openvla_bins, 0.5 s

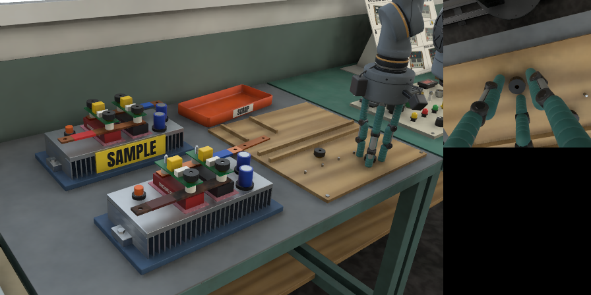R 330 18 1047, -6 89 44, -36 40 -84, 39. Camera 494, 6 -89 -45

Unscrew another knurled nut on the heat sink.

128 115 121 128 128 128 81
